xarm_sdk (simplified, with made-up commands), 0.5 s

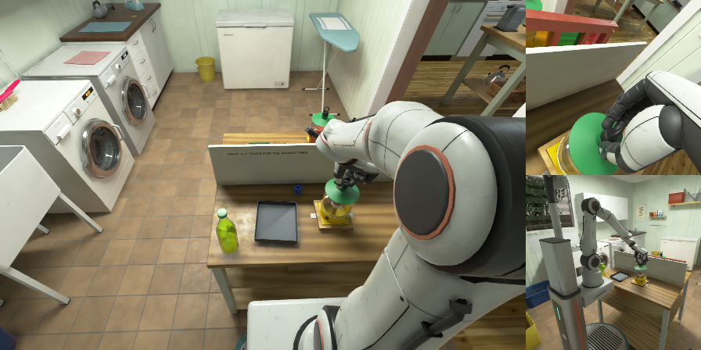R 529 -148 211, 1 0 -100, 47 -88 0, 19, tips 21 46 176, 33 84 178, 8 87 178, -14 59 81, -31 59 74. Base. Camera 19 153 827, 67 -3 -74, -4 -100 0
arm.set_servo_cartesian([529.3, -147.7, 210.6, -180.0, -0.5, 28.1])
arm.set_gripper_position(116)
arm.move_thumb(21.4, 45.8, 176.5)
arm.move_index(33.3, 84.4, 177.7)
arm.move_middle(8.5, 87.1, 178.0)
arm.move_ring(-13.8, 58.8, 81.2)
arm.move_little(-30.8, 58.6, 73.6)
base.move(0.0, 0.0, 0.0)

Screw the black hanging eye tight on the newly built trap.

arm.set_servo_cartesian([531.4, -148.2, 209.8, -179.9, -0.2, -30.1])
arm.set_gripper_position(23)
arm.move_thumb(22.2, 55.1, 173.9)
arm.move_index(32.5, 79.6, 176.2)
arm.move_middle(8.3, 81.8, 176.2)
arm.move_ring(-14.9, 60.9, 79.8)
arm.move_little(-30.7, 59.2, 72.7)
